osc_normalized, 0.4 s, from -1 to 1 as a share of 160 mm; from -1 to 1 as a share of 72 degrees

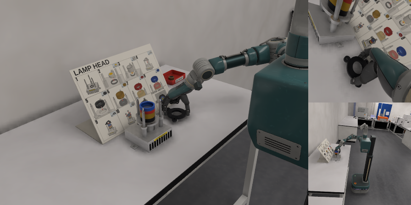R 520 -120 27, 1 0 -100, 83 56 1, 78, tips 15 -1 125, 23 92 126, 6 93 125, -10 40 65, -22 39 59. Base. Camera -123 687 643, 61 -63 -48, -74 -68 -4

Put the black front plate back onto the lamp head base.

[0.000, 0.000, 0.000, 0.000, 0.000, 0.000, -0.27, 0.000, 0.063, -0.003, 0.002, -0.044, -0.001, 0.000, -0.037, -0.002, 0.001, -0.005, -0.026, 0.004, 0.000, -0.021, 0.000, 0.000, 0.000]
